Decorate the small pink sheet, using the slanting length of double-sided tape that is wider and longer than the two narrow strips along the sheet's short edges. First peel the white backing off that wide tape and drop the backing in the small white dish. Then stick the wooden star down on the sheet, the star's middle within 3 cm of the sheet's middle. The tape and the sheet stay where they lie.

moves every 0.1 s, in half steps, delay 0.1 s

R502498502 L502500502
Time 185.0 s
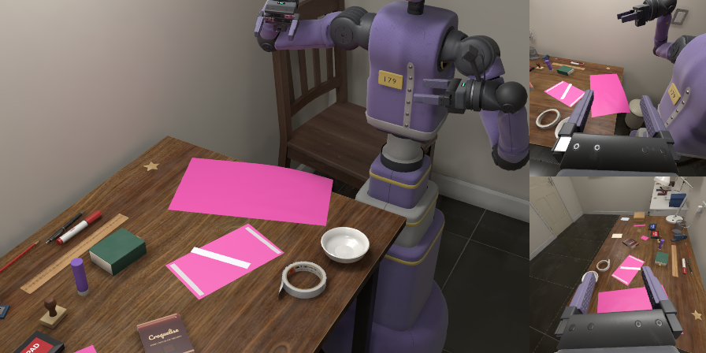C535 R502655608479529407402498521068e501687682 L580671574410513541542503591068e640714576

hold
R498500500498500498500
R490500496498500492500
R482500492498500486500e496504490
R474502487496498482500e495514480
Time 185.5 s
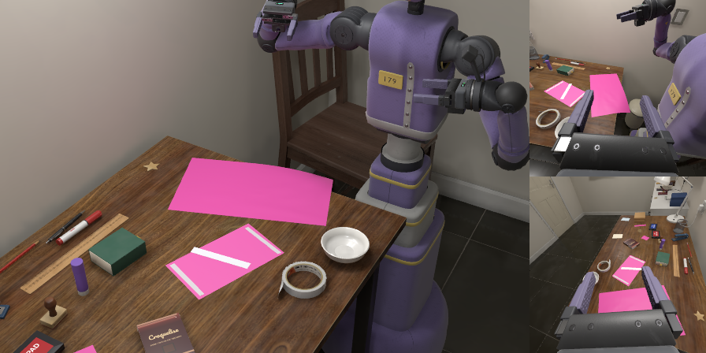C535 R500655607481529406402502521068e501688681 L580672574410513541542503591068e640714577

R468506481495498480500e495518474
R465510473495498476500e495518472
R461516465497496472500e493516466
R459524455497496470500e493516460
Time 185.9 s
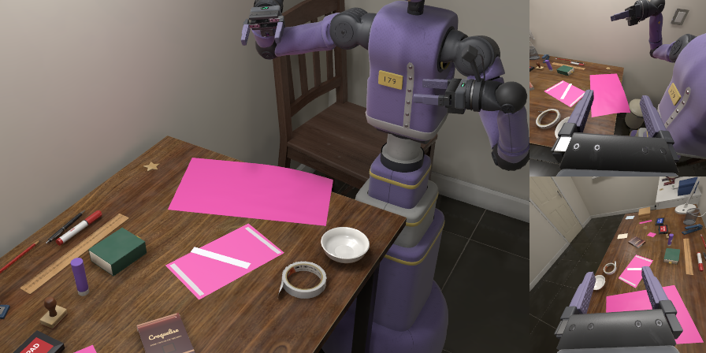C535 R492657602488529405404520518068e500691675 L580672574410513541542503591068e640714577

R461532445499494468500e493514452
R468540433503492470500e491510444
R476546421507492472500e492506438
R484554414513492474500e492500434
